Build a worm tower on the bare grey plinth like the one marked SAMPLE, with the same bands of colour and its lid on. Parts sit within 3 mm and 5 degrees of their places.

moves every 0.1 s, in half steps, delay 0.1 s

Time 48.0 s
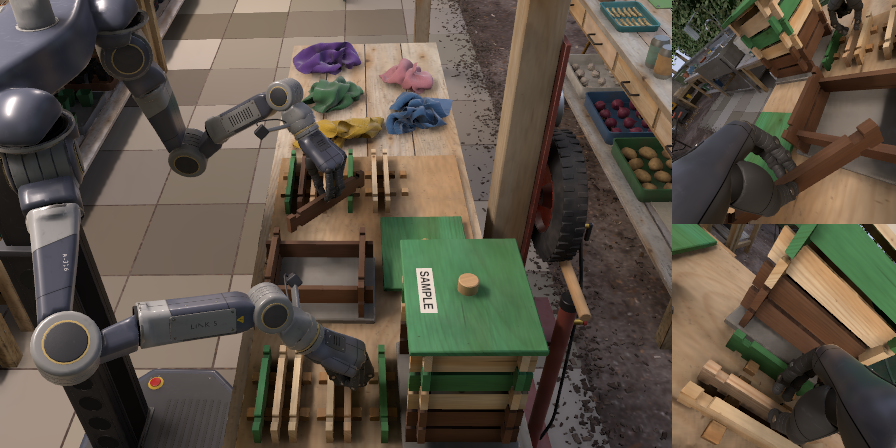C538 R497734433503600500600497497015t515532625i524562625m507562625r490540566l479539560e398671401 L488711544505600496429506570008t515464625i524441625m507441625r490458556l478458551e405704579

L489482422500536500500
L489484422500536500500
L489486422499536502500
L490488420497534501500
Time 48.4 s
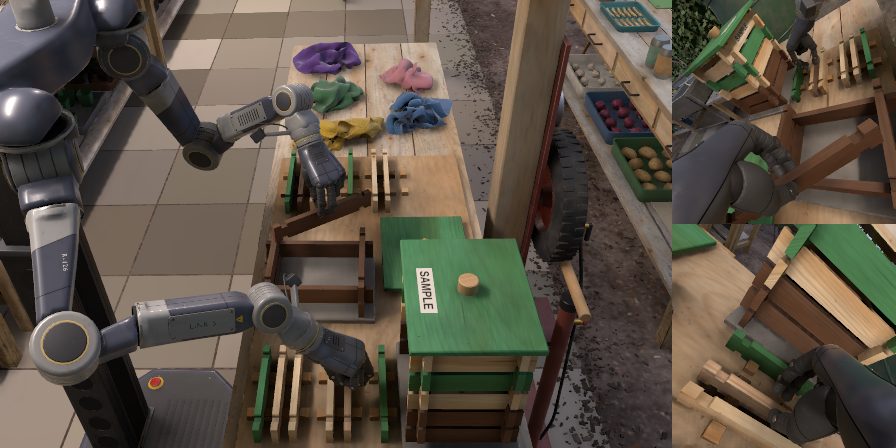C538 R497734433504600500600496497015t515532625i524562625m507562625r490540566l479539560e397671401 L485707524504600496454505589008t515464625i524441625m507441625r490458556l478458551e415700580

L490490420498534499500
L490492420500536500500
L490494420500536500500
L490498420500536500500
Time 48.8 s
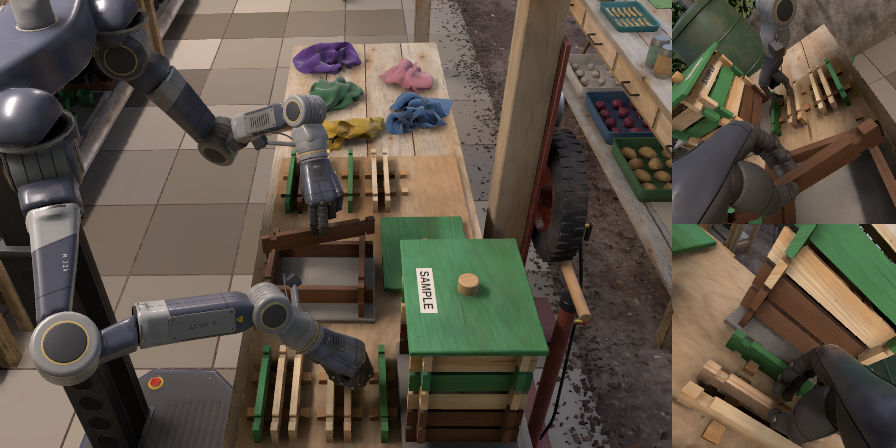C538 R497734433504600500600496497015t515532625i524562625m507562625r490540566l479539560e397671401 L483706505502600495480505598008t515464625i524441625m507441625r490458556l478458551e426694576

L489504422500534500500
L489516434498526499500
L493526449498518499500
L493518474
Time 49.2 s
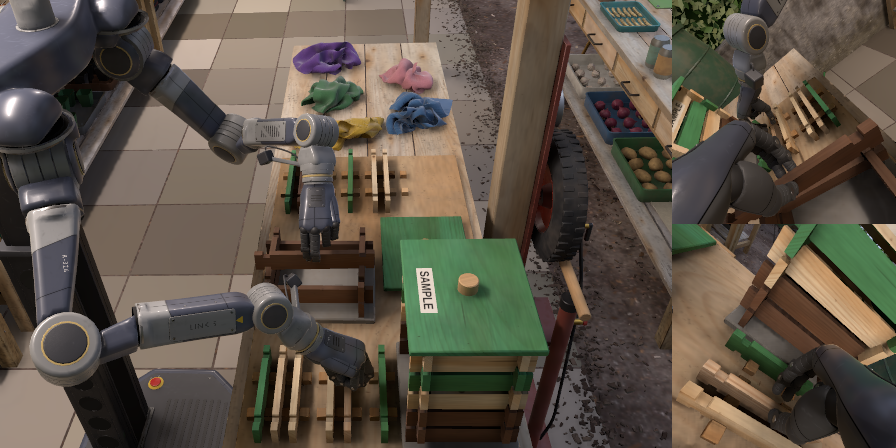C538 R497734433504600500600496497015t515532625i524562625m507562625r490540566l479539560e397671401 L481709489500600495503505600008t515464625i524441625m507441625r490458556l478458551e435688568

L497504494
L498500504
hold
Li500504499m499505498r500499500
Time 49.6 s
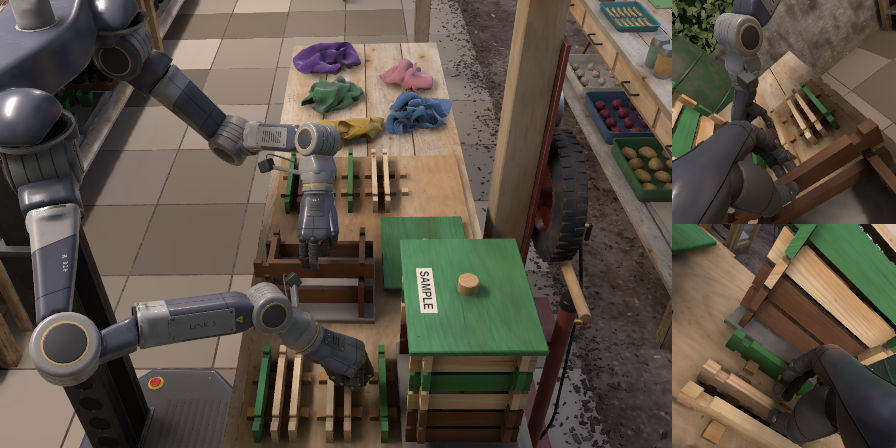C538 R497734433504600500600496497015t515532625i524562625m507562625r490540566l479539560e397671401 L481710486500600495505505600008t515464625i524441625m507441625r490458556l478458551e436688566

hold
R498500504 L498498504
L497498505
hold
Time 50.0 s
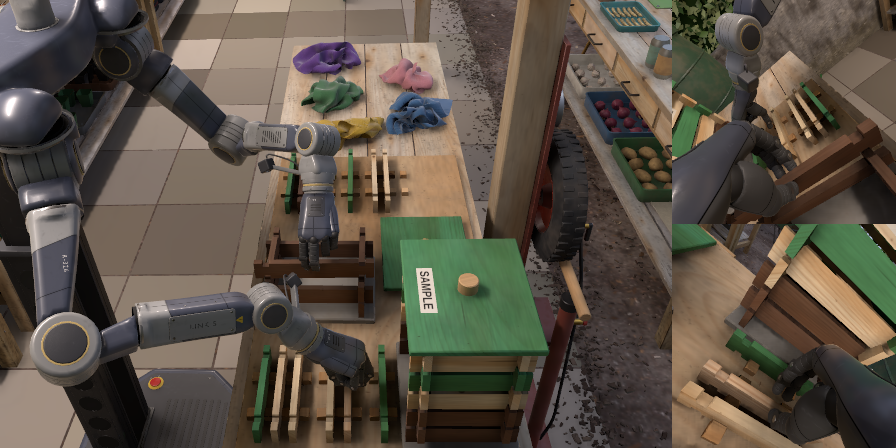C538 R497734433504600500600496497015t515532625i524562625m507562625r490540566l479539560e397671401 L481710487500600495505505600008t515464625i524441625m506441625r490457556l478458551e435688566

R498498504
L498498504
hold
L496504503499502502500
L495514502
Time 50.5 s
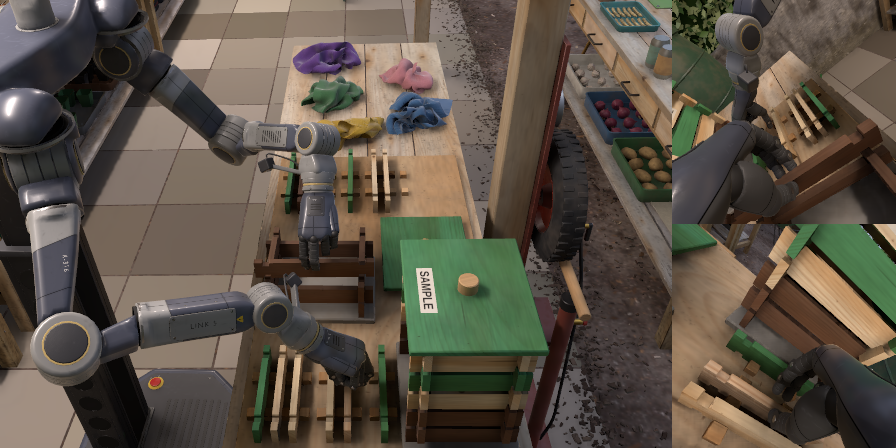C538 R497734433504600500600496497015t515532625i524562625m507562625r490540566l479539560e398671401 L481710487500600495505505600008t515464625i524441625m506441625r490457556l478458551e435688567

L495520502
L496522503
L498520504500500500500
L498516504
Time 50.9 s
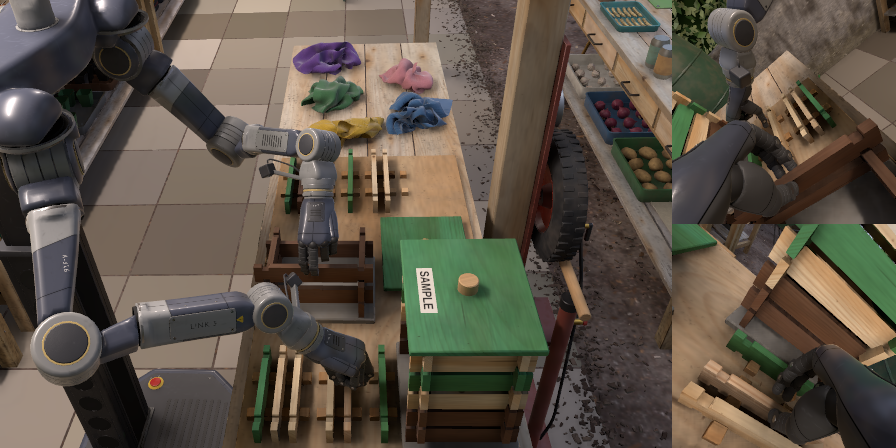C538 R497734433504600500600496497015t515532625i524562625m507562625r490540566l479539560e398671401 L481714487499600495505505600008t515464625i524441625m506441625r490457556l478458551e434689567

L498510504
hold
hold
L499498502t500493498i499503499m500504498
Lt500498500i500501500m500501500
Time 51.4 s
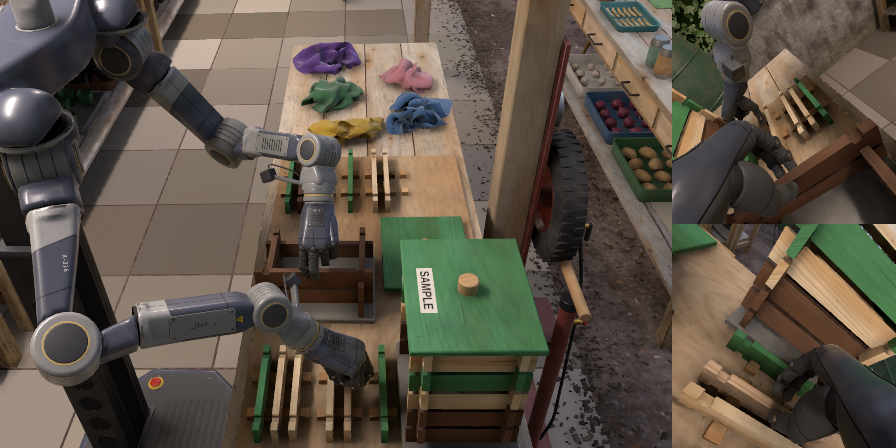C538 R497734433504600500600496497015t515532625i524562625m507562625r490540566l479539560e398671401 L481717487499600495505505600008t515464625i524441625m506441625r490457556l478458551e433690567

L497498501500502500500t500501500i500499500m500499500
L496494503t500502500i500498500m500498500
L498482504500500500500t500503500i500496500m500497500
L497470510500496500500t500504500i500496500m500496500
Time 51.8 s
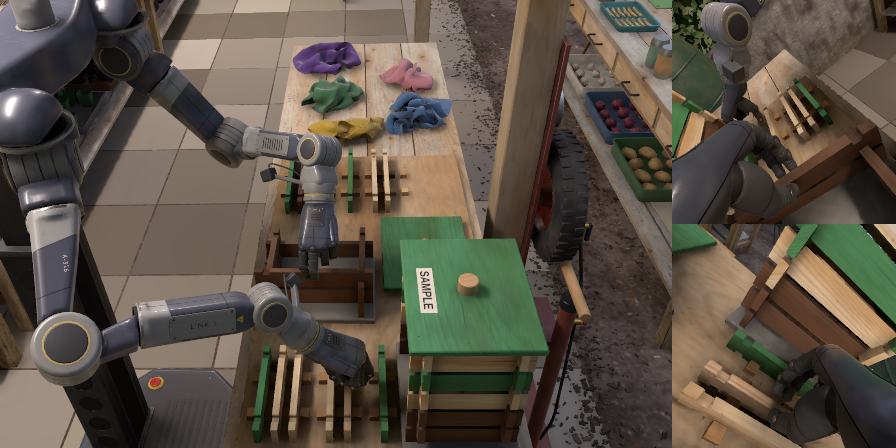C538 R497734433504600500600496497015t515532625i524562625m507562625r490540566l479539560e398671401 L481716487499600495506505600012t515467625i524440625m506440625r490457556l478458551e434690567

L493478539500484500500t500505500i500496500m500496500r500502503l500502504
L492492572500470500500t500500499i500501500m500501500r500501503l500501503e459532544
L490504589498464499500m500502500r500502506l501502506e442538546
L489512591498464499500t500498500i499502500r500501505l501501504
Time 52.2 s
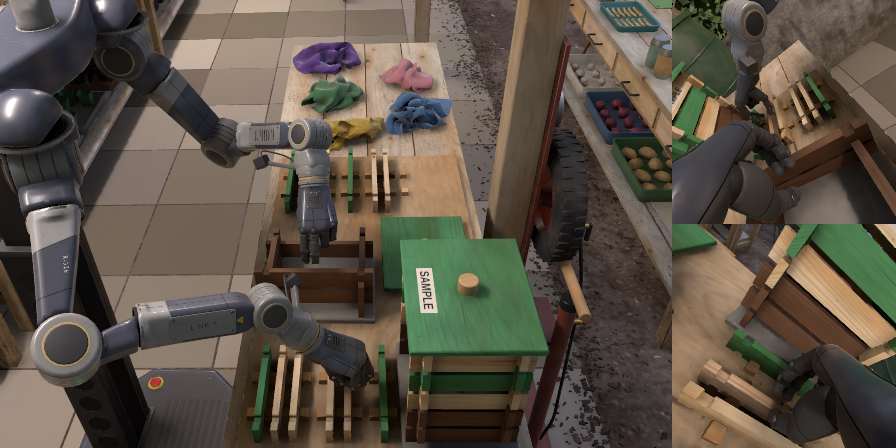C538 R497734433504600500600496497015t515532625i524562625m507562625r490540566l479539560e398671401 L480713498500600495490505599018t515470624i524437626m506437625r490458559l478460554e429693572

L487516590500464500500r500500504l500500503
L488516588500464500500r500500502l500500502
L490516588500464500500r500500502
L492516588503464499500
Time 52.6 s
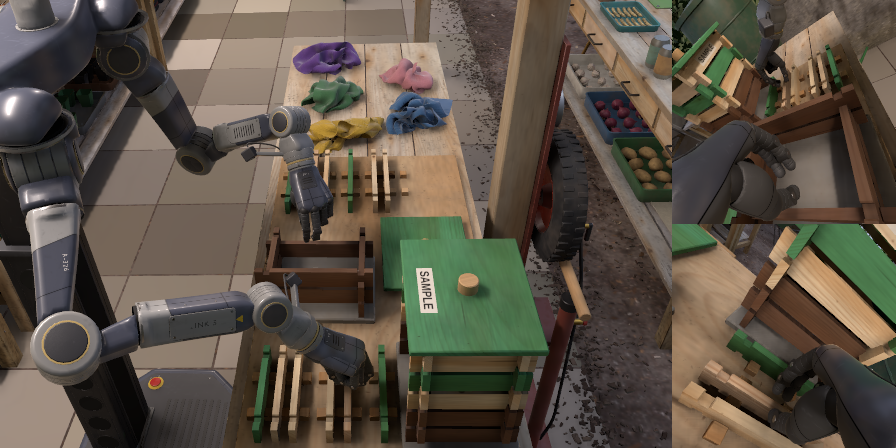C538 R497734433504600500600496497015t515532625i524562625m507562625r490540566l479539560e398671401 L478716518502600494463507593016t515468625i523438625m506438625r490459564l478461558e412702578

L490518589503464499500l501500501
L490518589500464500500r500501501
L490518589500466500500
L490518589500466500500
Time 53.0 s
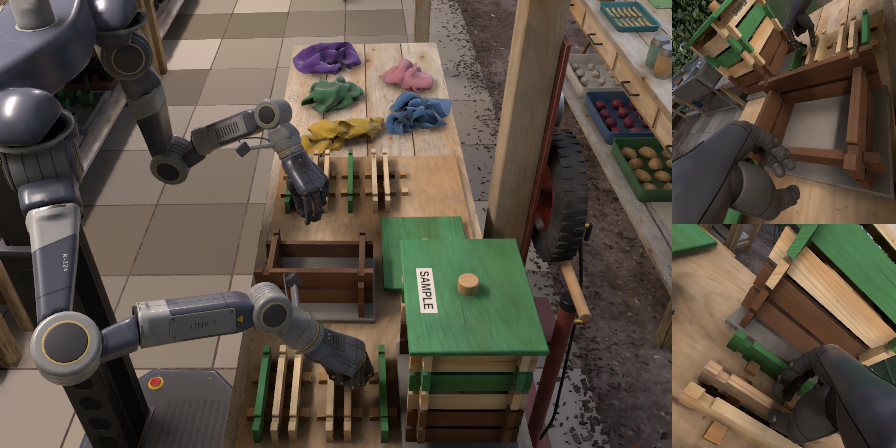C538 R497734433504600500600496497015t515532625i524562625m507562625r490540566l479539560e398671401 L476720537504600495438507578015t515468625i523438625m506438625r490460566l479461559e395706575

L490518589500464500500
L490516588501462498500
L490518588501464498500
L490518589500464500500
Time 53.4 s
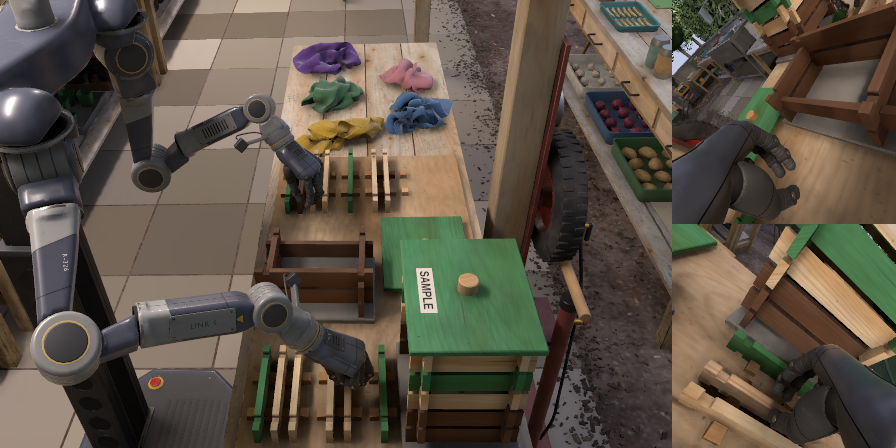C538 R497734433504600500600496497015t515532625i524562625m507562625r490540566l479539560e398671401 L474724557506600496419508558015t515468625i523438625m506438625r490460566l479461559e384707569

L490518589500464500500
L490516589500464500500
L490516588500464500500
L490516588501464498500
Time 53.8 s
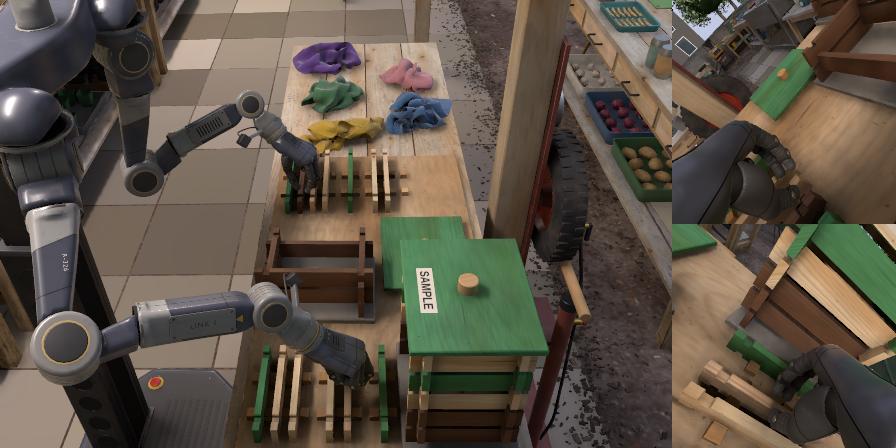C538 R497734433504600500600496497015t515532625i524562625m507562625r490540566l479539560e398671401 L473728575507600497407508537015t515468625i523438625m506438625r490460566l479461559e379707565

L490516589501464498500
L490516589500464500500
L491514583500474500500
L493510571500488500500
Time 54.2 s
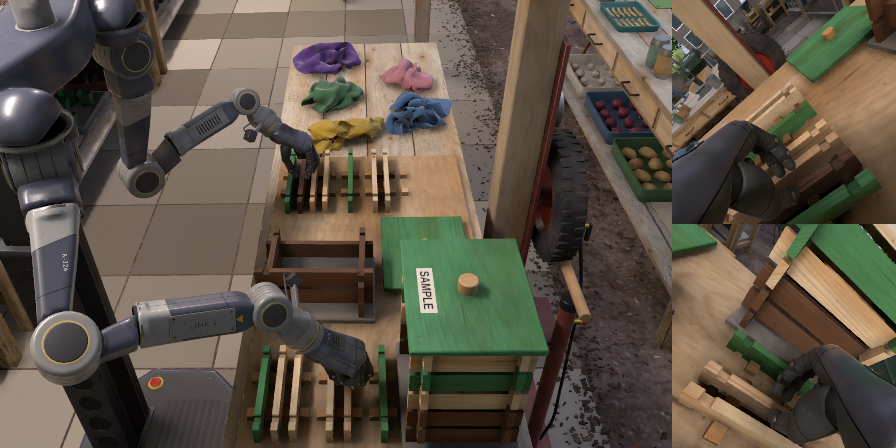C538 R497734433504600500600496497015t515532625i524562625m507562625r490540566l479539560e398671401 L471732596508600499401508507015t515468625i523438625m506438625r490460566l479461559e379707563

L496506543500496500500
hold
hold
L496498498
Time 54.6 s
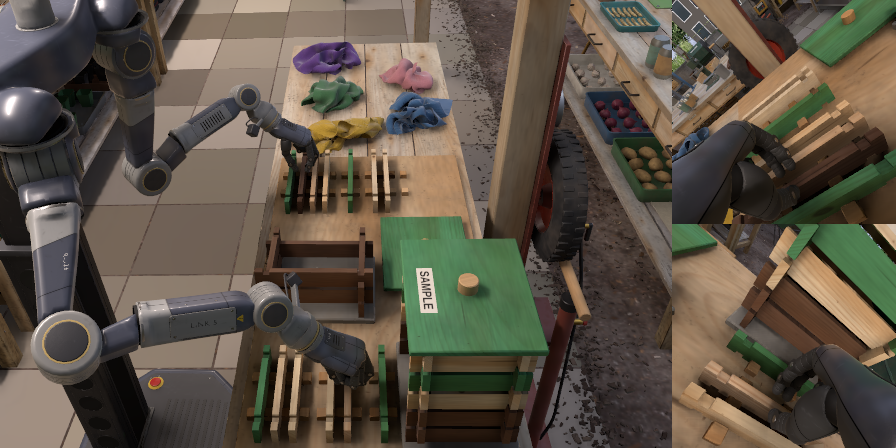C538 R497734433504600500600496497015t515532625i524562625m507562625r490540566l479539560e398671401 L470733604508600499400508504015t515468625i523438625m506438625r490460566l479461559e382707565

hold
hold
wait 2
L498500499
hold
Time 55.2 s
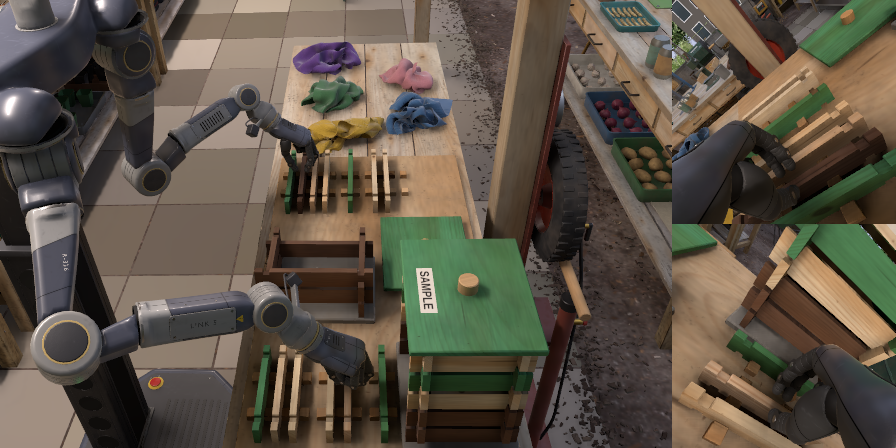C538 R497734433504600500600496497015t515532625i524562625m507562625r490540566l479539560e398671401 L470733604508600499400508504015t515468625i523438625m506438625r490460566l479461559e381707565

hold
hold
L497514501501498498500
L497528501
L498528499
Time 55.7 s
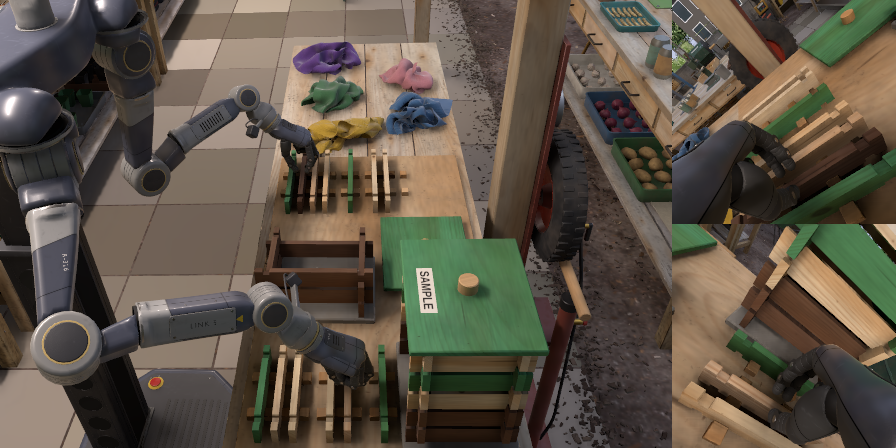C538 R497734433504600500600496497015t515532625i524562625m507562625r490540566l479539560e398671401 L470734604509600500400509503015t515468625i523438625m506438625r490460566l479461559e381707564

L499520502t500495500i500504500m500504500
L499512502t500494500i500505500
L498504504t500494500i500506500m500504500
Lt500498499i500502500m501500500
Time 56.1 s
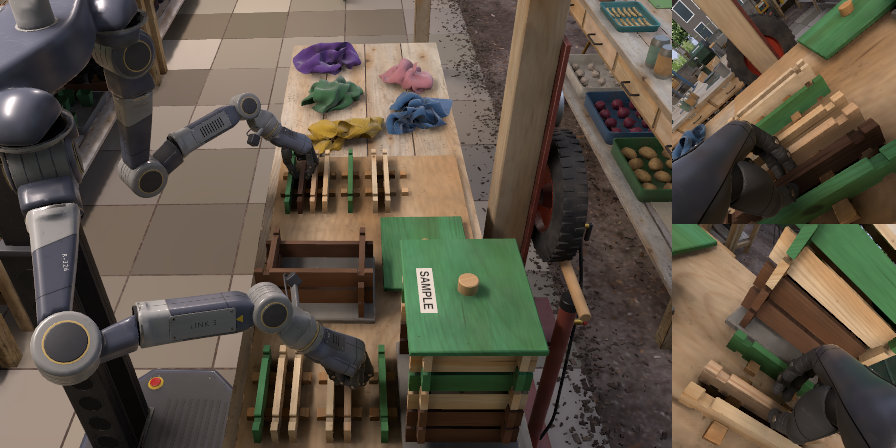C538 R497734433504600500600496497015t515532625i524562625m507562625r490540566l479539560e398671401 L470739604509600500400509503010t515466625i524441626m506441625r490460566l479461559e380707563

L497498501t500494498i500503499m500502499r500500499
L498476499t501489496i499505498m500504498r500500497l500500497
L499450493502502501500
L502434474502506501500m500505498r500500497
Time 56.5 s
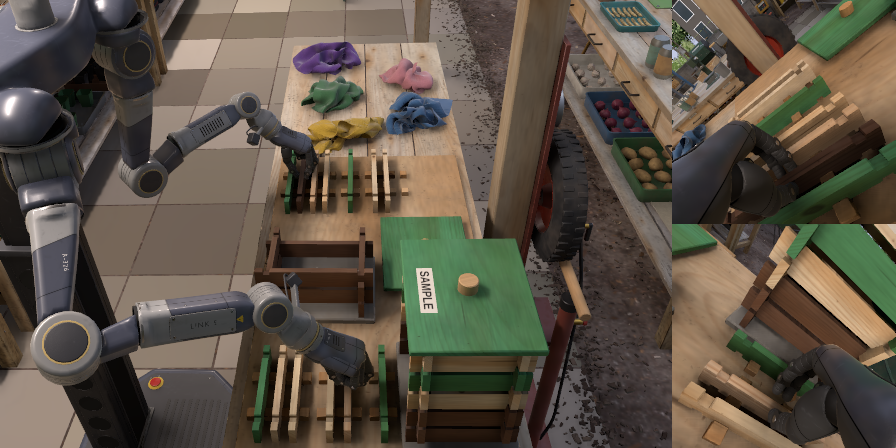C538 R497734433504600500600496497015t515532625i524562625m507562625r490540566l479539560e398671401 L470737604509600500400509503009t515465625i524442626m506441625r490460565l479461559e380707563

L505432455500514500500r500500497l501499498
L507444447500524500500i499505498r500500497l501499498
L508458446500534500500
L508468446500538500500r500500497l500500498
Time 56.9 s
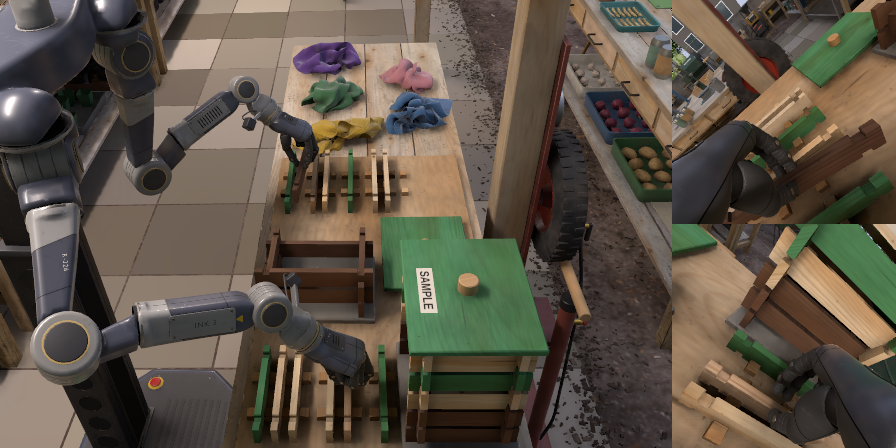C538 R497734433504600500600496497015t515532625i524562625m507562625r490540566l479539560e398671401 L472723595509600500401509514008t515464624i524442626m507441625r490460561l479460555e382707566

L506474445499538502500
L507476443499536502500r500499497l500500498
L508476441500536500500
L508480441500538500500e525498529
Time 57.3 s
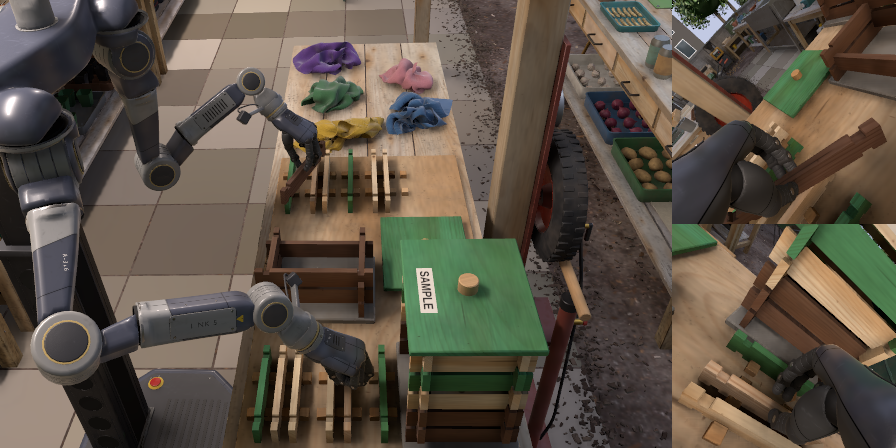C538 R497734433504600500600496497015t515532625i524562625m507562625r490540566l479539560e398671401 L474717582507600498409508541008t515464624i524442625m507441625r490460558l479460553e387707571

L508482441500538500500m499505498r499499499l500499499
L507484443500536500500
L509484439499538502500
L509486439499538502500r500498499l500499499
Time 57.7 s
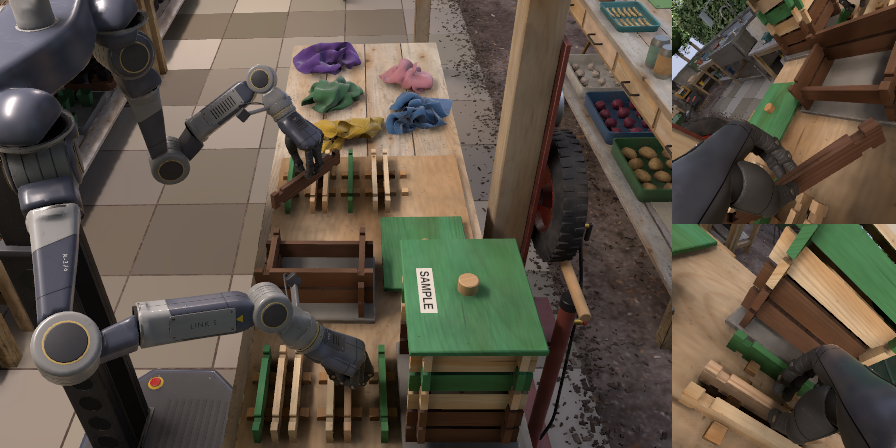C538 R497734433504600500600496497015t515532625i524562625m507562625r490540566l479539560e398671401 L476713569506600497425507566008t515464624i524442625m506442625r490459557l478459552e393706577

L509488439500536500500
L507488438500536500500
L506490440500536500500
L509490439498536499500
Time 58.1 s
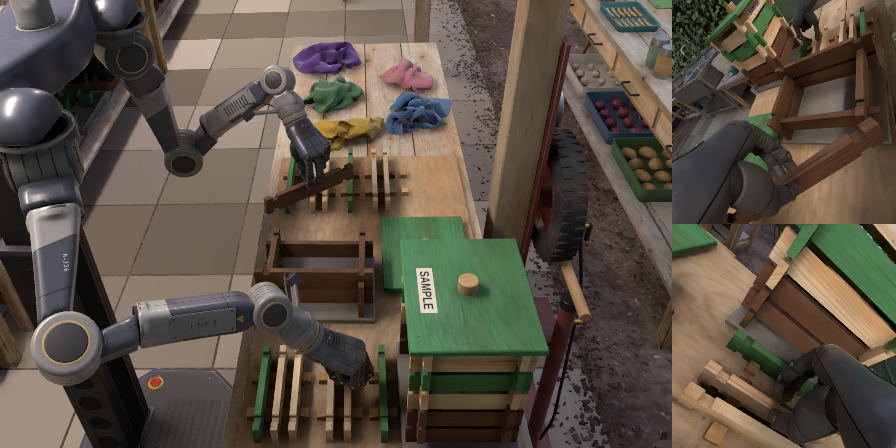C538 R497734433504600500600496497015t515532625i524562625m507562625r490540566l479539560e398671401 L478711555504600496447506585008t515464624i524442625m506442625r490457556l478458551e402704581

L509492439498538499500
L509494439500538500500
L509494439500536500500
L507496438500536500500
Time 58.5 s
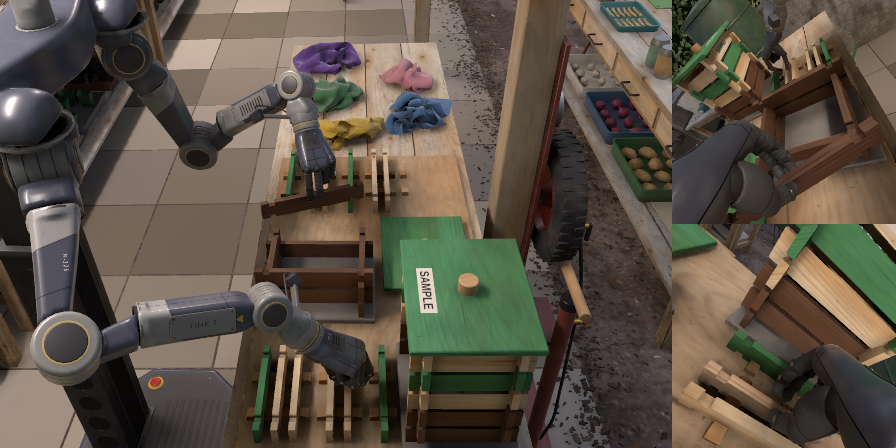C538 R497734433504600500600496497015t515532625i524562625m507562625r490540566l479539560e398671401 L480709541502600495474506596008t515464624i524442625m506442625r490457556l478458551e413700583

L507498438500536500500
L506504440500530500500
L505508446500522500500
L502506470498512499500
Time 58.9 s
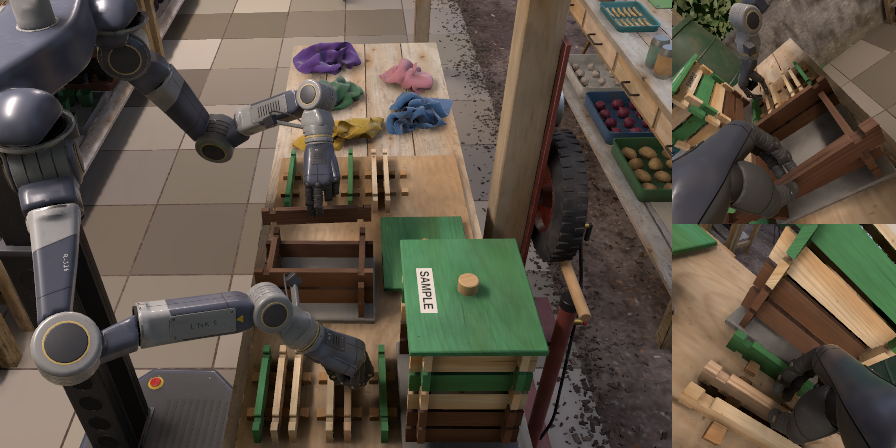C538 R497734433504600500600496497015t515532625i524562625m507562625r490540566l479539560e398671401 L482709527500600495500505600008t515464624i524442625m506442625r490457556l478458551e424695581

hold
hold
L498498504
L499500502
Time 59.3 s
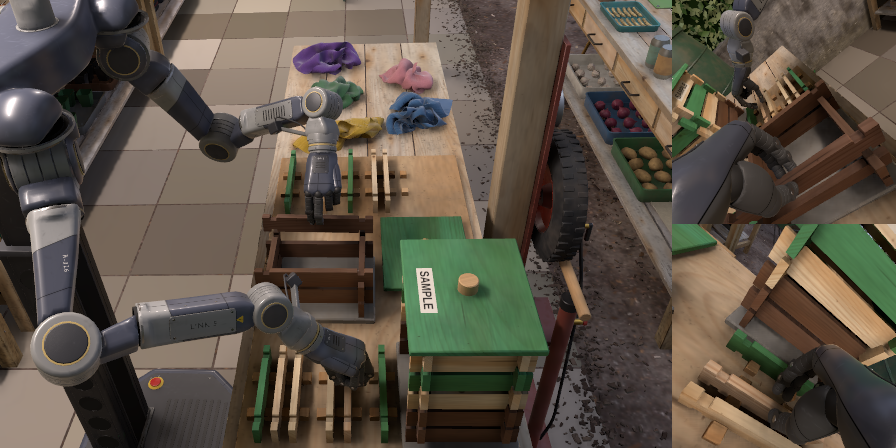C538 R497734433504600500600496497015t515532625i524562625m507562625r490540566l479539560e397671401 L483710522500600494505506600008t515464624i524442625m506442625r490457556l478458551e426694580

L498510504498498499500
L497518505495498497500
L497522505
L498522504
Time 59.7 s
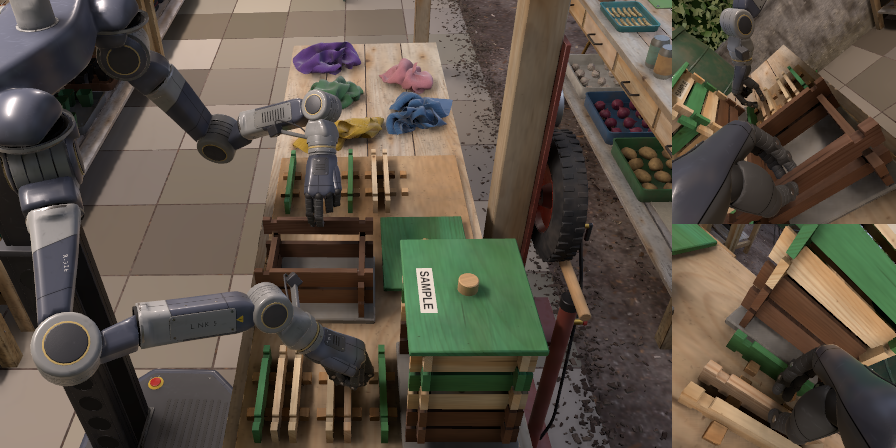C538 R497734433504600500600496497015t515532625i524562625m507562625r490540566l479539560e398671401 L483713523501600493504507600008t515464624i524442625m506442625r490457556l478458551e424695580

L499518502
L497512501
L497506501
hold
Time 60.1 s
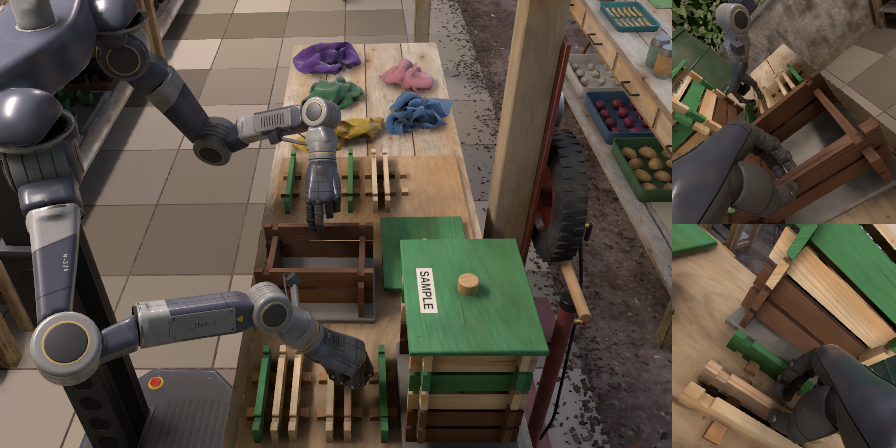C538 R497734433504600500600496497015t515532625i524562625m507562625r490540566l479539560e398671401 L483717523502600492504508600008t515464624i524442625m506442625r490457556l478458551e422697580

hold
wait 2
R497512501 Lt501495499i500503499m500503499
R497524501502500501500 Lt501500500i500501500m500501500
R497524501 Lt500501500i500498500m500498500
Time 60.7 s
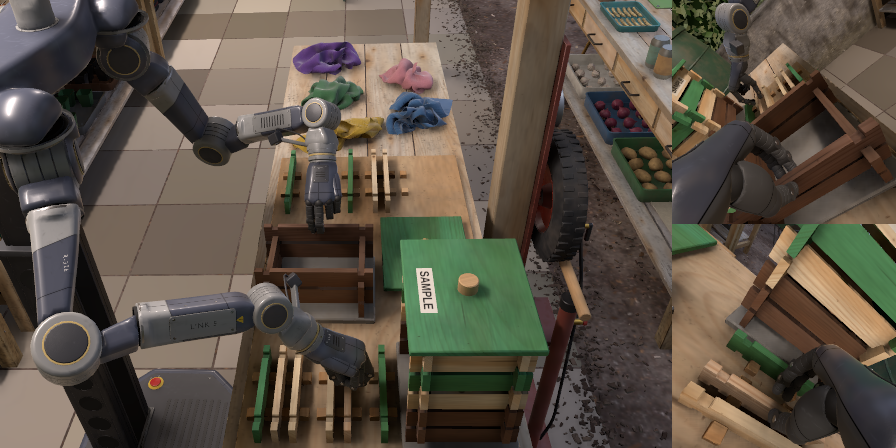C538 R497735433504600500600496497015t515532625i524562625m507562625r490540566l479539560e397672401 L483717523502600492504508600008t515465625i524442625m506442625r490457556l478458551e422697580

R497520501t500505500i500496500m500496500 L499496502t500502500i500497500m500497500
R498510504t500506500i500495500m500495500 L498482504t500503500i500496500m500496500
Rt500506500i500494500m500494500 L499470506500498500500t500505500i500495500m500496500r500501502l500501501
Rt500503499i500498499m500499499 L511478526500484500500m500497500r500503503l501503503
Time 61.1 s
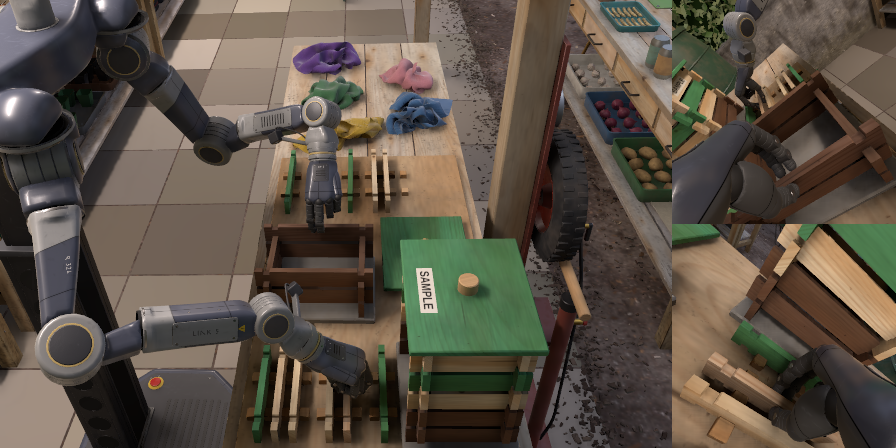C538 R497740433503600501600497497010t515535625i524559626m507559626r490540566l479539560e398674403 L483715523501600492504508600014t515467625i524439626m506438625r490457556l478458551e423696580

R496496503t501508497i499497498m499497498r500500498l500500498 L523494550499470502500t500499500i500501500m500501500r500502506l500501504
R496474503t501510496i499496498m499496497r500500497l501500497 L528506562499466502500r500501504l500501503e485504519
R500448504r500500497 L530512563502464501500l501501505
R502424514i499495499m500495498r500500497l501501497e513468484 L529514560502464501500r500500502
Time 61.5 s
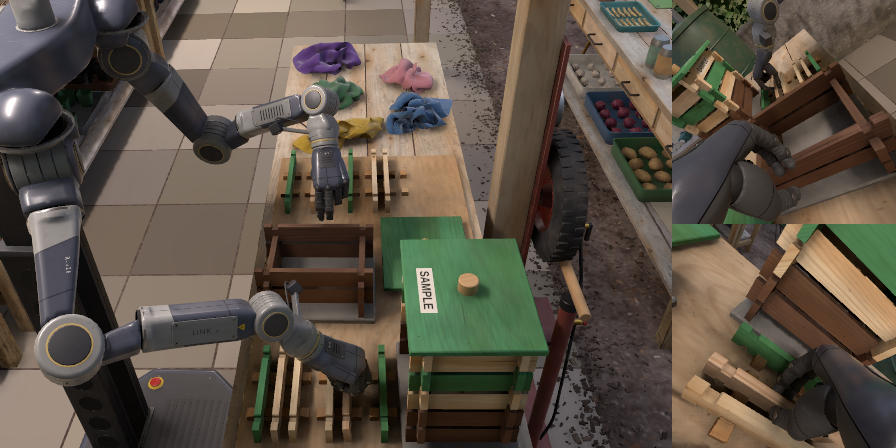C538 R497739433503600501600497497008t515535625i524559625m506559625r490540565l479539559e397673402 L487713530502600492489508599018t515470625i524437626m506437625r490460560l478460554e421697582

R500410525r500500497e522462484 L529514560500464500500r500500502l501500504
R503408542r500500497l500500498e532464490 L529516560500464500500r500500502l500500502
R506414557500502500500r500500497l500500498e543470500 L529518560502466501500r500500502
R509424570e556474509 L531518561502466501500r500500502
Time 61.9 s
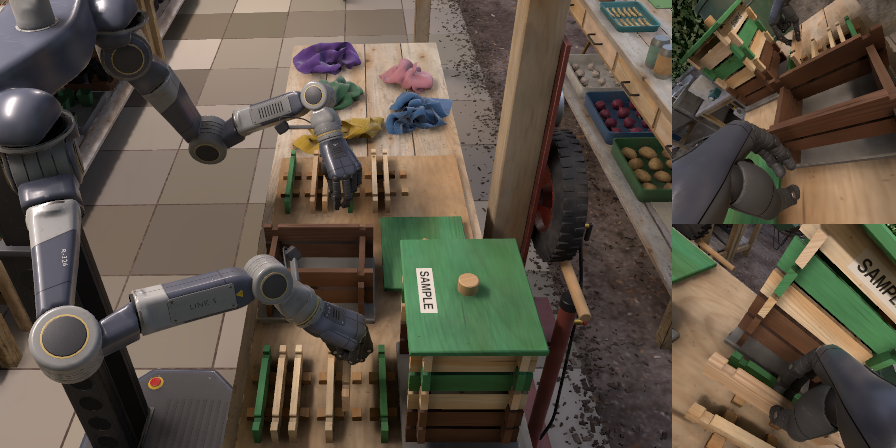C538 R497719438503600500600497497008t515536624i523559626m506559625r490540560l479540555e401666399 L495717545503600493459507591016t515468625i524438626m506438625r490460564l479461559e417698584

R510436580r500501498l500501498e563478517 L530518559500464500500r500500502
R510448589499500502500e571482528 L529516560500464500500
R510456593e575484537 L528516560502464501500
R511466596500502500500r499501499l500501499e576486544 L529518558502464501500
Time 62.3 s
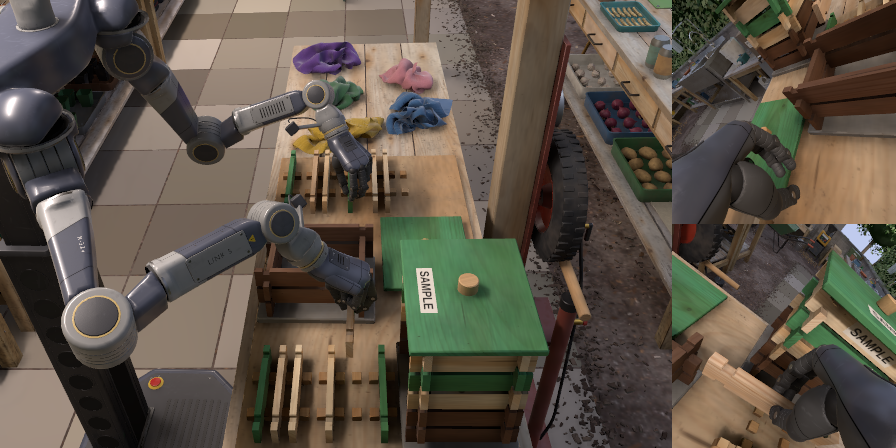C538 R500705456503600500600497496008t515536624i523559626m506558625r490541558l479540552e414661402 L503721558504600495436507576016t515468625i524438626m506438625r490460566l479461560e415699585

R512476599e574488552 L530518559500464500500
R511486600e571490559 L530516559502464501500
R510494602r500501499l500501499e568494569 L529516558503466499500
R511504600e560500574 L528516560501466498500
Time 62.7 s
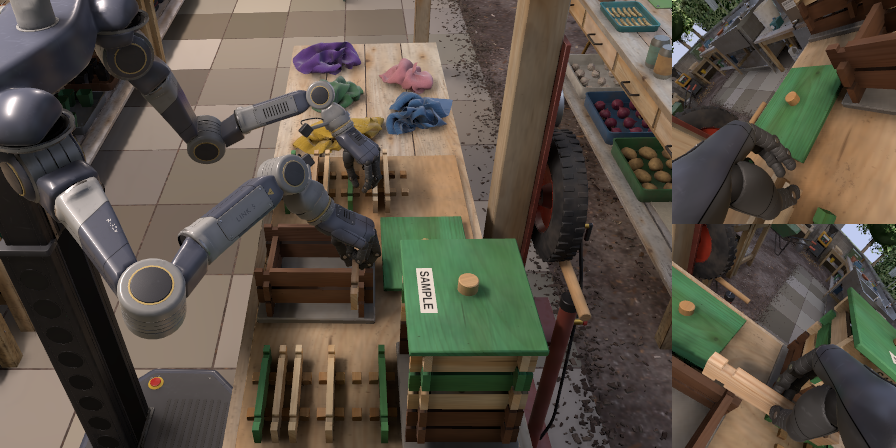C538 R503700478502600500600498495008t515536624i523559626m506558625r490541557l478541552e430658413 L510725572503600496417505556016t515468625i524438626m506438625r490460566l479461560e415699586

R510514598500500500500e552502577 L528516560500464500500
R510522584e542504571 L530516559502464501500
R506524566e529506558 L531514557502464501500
R501514537 L529514556502464501500
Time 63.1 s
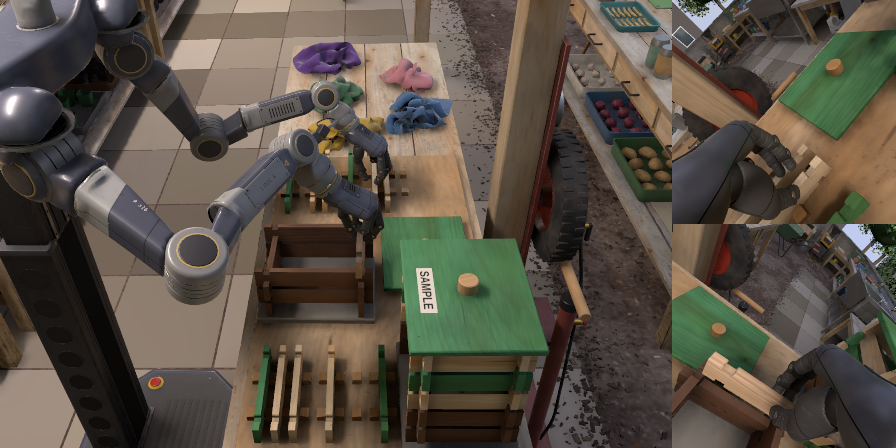C538 R506703499502600500600498495008t515536624i523559626m506558625r490542556l478542551e442658429 L517729585504600498405504531016t515468625i524438626m506438625r490460566l479461560e416698587

L529512556503466499500
L528512555501474498500
L526510550500484500500
L516506531
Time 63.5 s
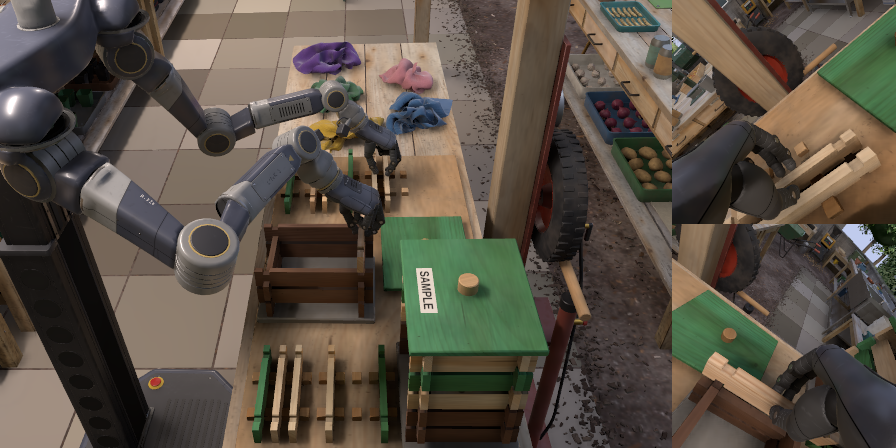C538 R506705504502600500600498495008t515536624i523559626m506558625r490542556l478542551e444659434 L524733598504600499400504507016t515468625i524438626m506438625r490460566l479461560e421695589

L503500511501498498500
hold
hold
hold
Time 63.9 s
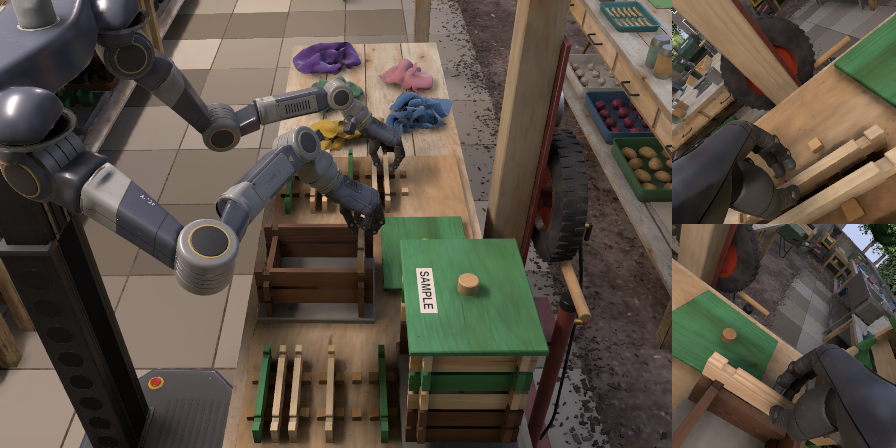C538 R506705504502600500600498495008t515536624i523559626m506558625r490542556l478542551e444659433 L526734603504600499400504504016t515468625i524438626m506438625r490460566l479461560e423693590

hold
R499498497 L499498497
L498496495
R497498496 L497496496
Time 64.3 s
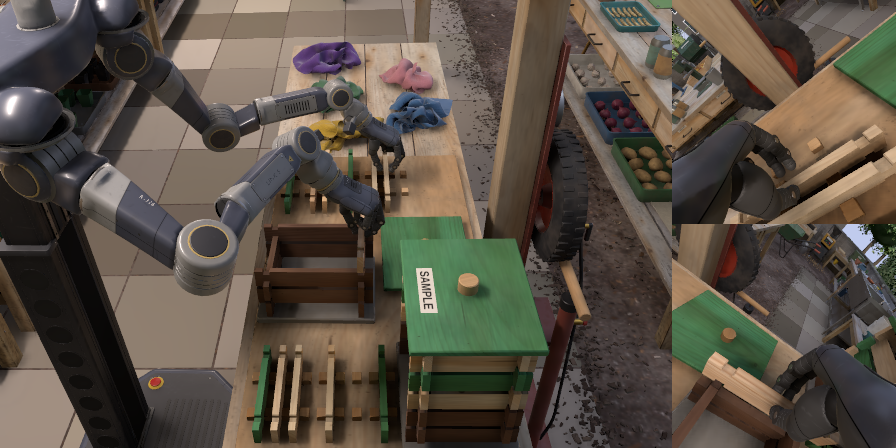C538 R506705504502600500600498495008t515536624i523559626m506558625r490542556l478542551e444659433 L526734602504600499400504504016t515468625i524438626m506438625r490460566l479461560e423693590

hold
hold
hold
R498512499504500500500
R497526501507500499500
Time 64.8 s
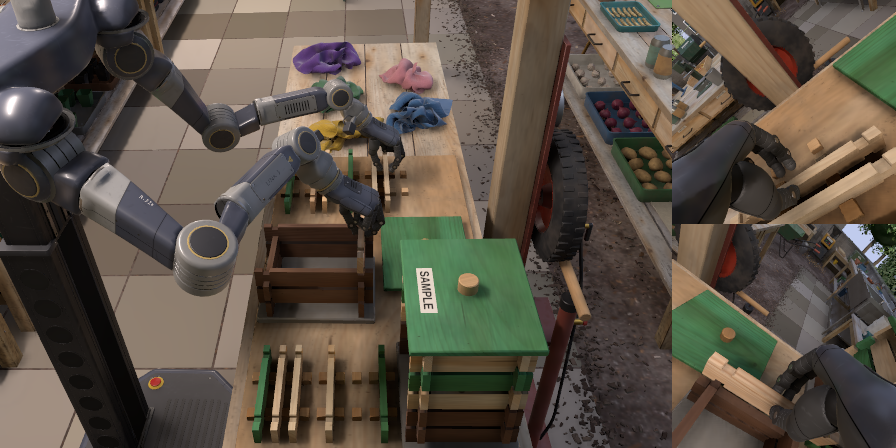C538 R506705503502600500600498495008t515536624i523559626m506558625r490542556l478542551e443659433 L526734602504600499400504504016t515468625i524438626m506438625r490460566l479461560e423693590

R498528499
R496524498
R496518498
R497512496
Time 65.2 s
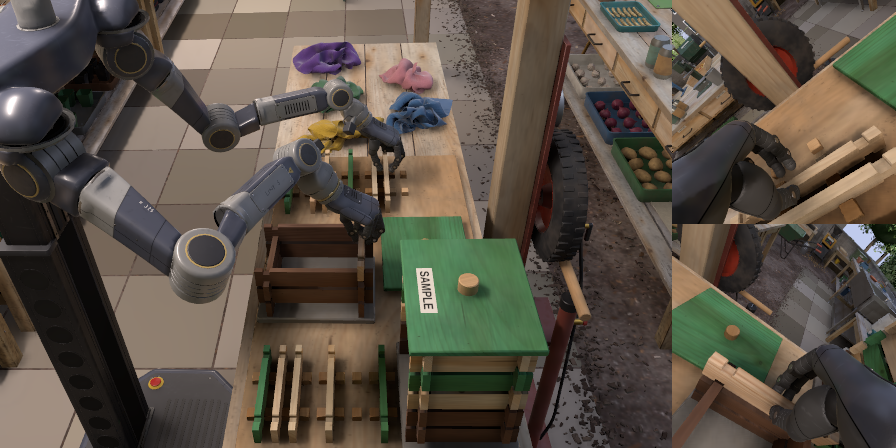C538 R506710504502600503600498495008t515536624i523559626m506558625r490542556l478542551e442662433 L526734602504600499400504504016t515468625i524438626m506438625r490460566l479461560e423693590

R497504496500498500500
hold
Rt500509498i499494498r500501499
R498500499
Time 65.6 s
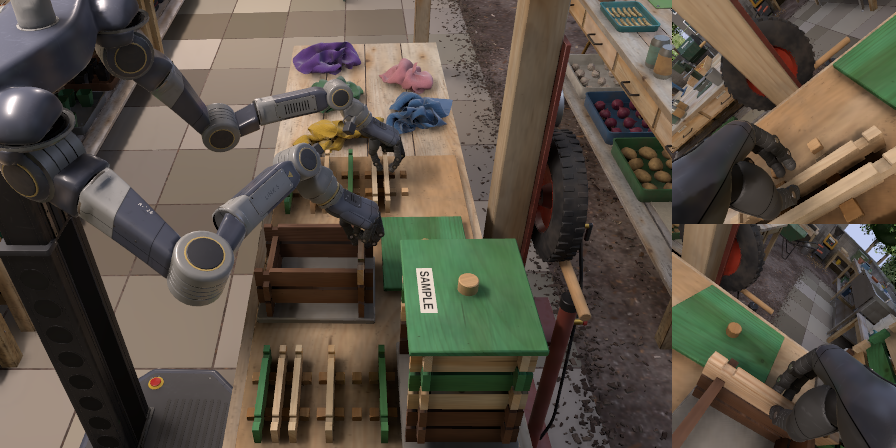C538 R506712503502600503600498496008t515536624i523558626m506558625r490543556l478542551e441663432 L526734602504600499400504504016t515468625i524438626m506438625r490460566l479461560e423693590

Rt500507498i499496498m500497499r500501500
Rt500502499i500499500m500499500r500500501
Rt500499499i500501500m500501500
R498498499t500498500i500502500m500502500r500499500
R498496499t500497500i500503500m500504500
R496484498t500496500i500505500m500505500
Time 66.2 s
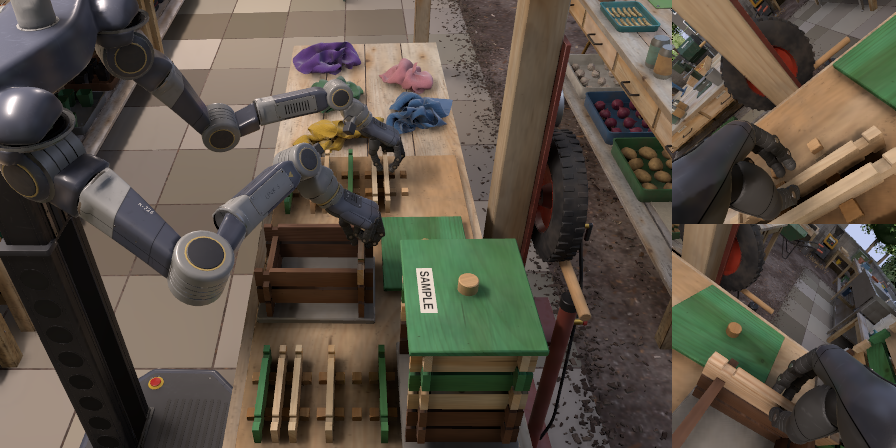C538 R506712503502600503600498496012t515534624i523560626m506560625r490542556l478542551e441663432 L526734602504600499400504504016t515468625i524438626m506438625r490460566l479461560e423693590

R495470493t500496500r500499502l500498503e505484494
R491468466r500498506l501497505e493482469
R483474437t500501500i500499500m500499500r500498509l501497508
R478484416t500506499i500496499m500497499r500500506l501499505
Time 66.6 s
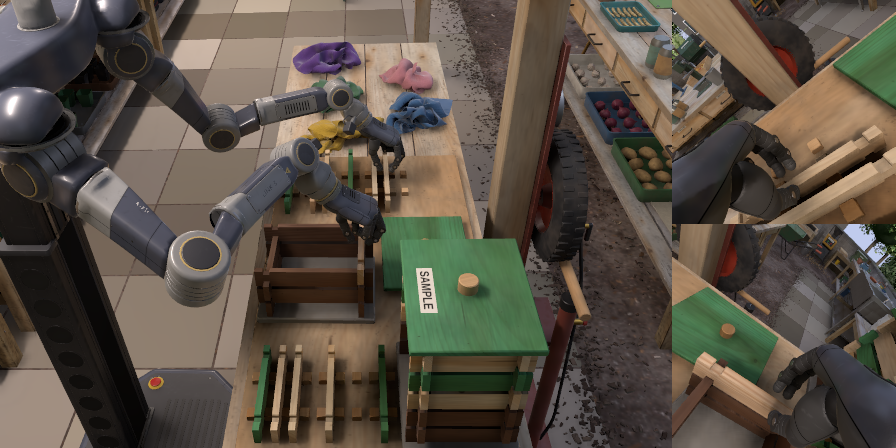C538 R505707499502600503600498496020t515530624i523565626m506565625r490540560l478540555e441661429 L526734602504600499400504504016t515468625i524438626m506438625r490460566l479461560e423693590

R474498407t500502500i500497500m500498500r500500504l500500503e446506431
R473510405498500499500t500503499i500498499m500498499r500500501e439506432
R475518406t500498500i500501500m500501500r500500501l500500501e433508438
R476524408498500499500i500501500m500500501e429510445
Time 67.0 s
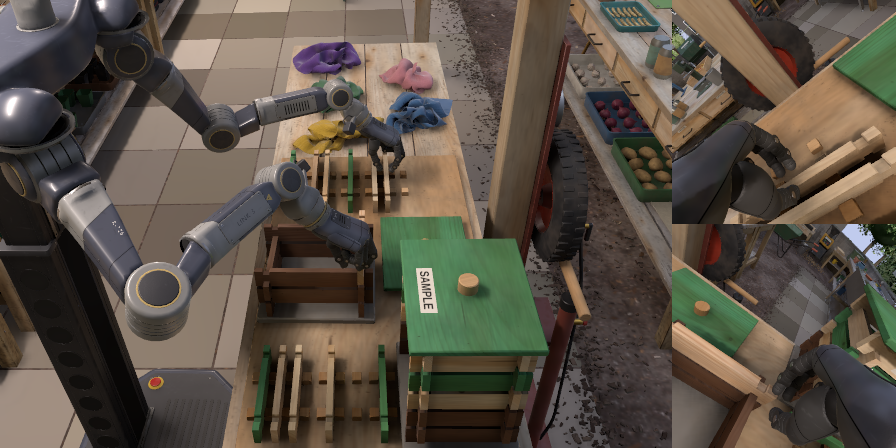C538 R500707478503600502600497496013t515534624i523561625m506562625r490540566l478539559e429662414 L526734602504600499400504504016t515468625i524438626m506438625r490460566l479461560e423693590

R476528411t500498501m500500501e427512453
R476532413498500499500m500499500e428510460
R476538413e428508465
R476542416498500499500e431508473
